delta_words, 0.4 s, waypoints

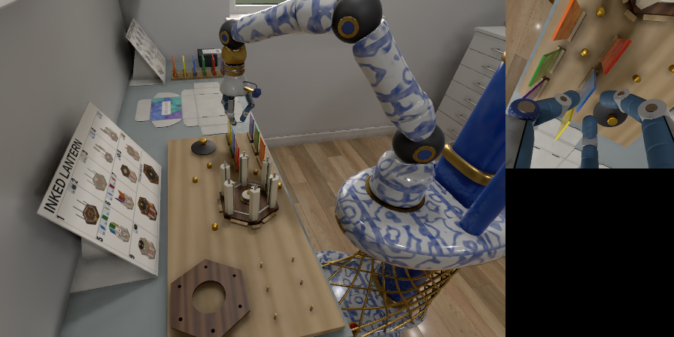R -41 460 809, 2 100 0, -96 2 -28, 26, tips 0 -21 147, 18 11 146, -18 11 147. Base. Camera 639, 2 64 77, 100 -3 0

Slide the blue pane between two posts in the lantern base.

R left 14 down 20 away 25 cw 3 open 1i500500500m500500500 B500500500
